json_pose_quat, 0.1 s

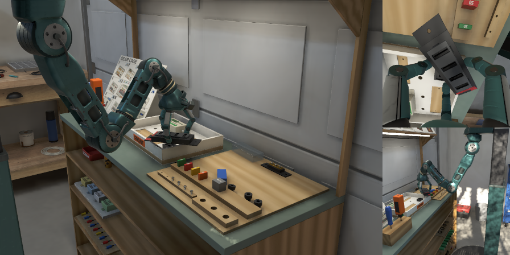R 483 39 939, 1 -1 -100, -92 40 -1, 68, tips 0 -40 151, 42 24 152, -33 19 151. Base. Camera -194 -1018 1389, 55 77 -32, 81 -58 -1
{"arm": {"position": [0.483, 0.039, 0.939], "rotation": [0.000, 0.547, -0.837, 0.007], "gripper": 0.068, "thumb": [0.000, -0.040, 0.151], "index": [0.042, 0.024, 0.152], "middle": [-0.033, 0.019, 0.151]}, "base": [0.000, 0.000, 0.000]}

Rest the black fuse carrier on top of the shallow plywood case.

{"arm": {"position": [0.473, 0.063, 0.933], "rotation": [0.002, 0.579, -0.815, 0.002], "gripper": 0.053, "thumb": [0.000, -0.037, 0.151], "index": [0.027, 0.016, 0.150], "middle": [-0.028, 0.016, 0.150]}, "base": [0.000, 0.000, 0.001]}
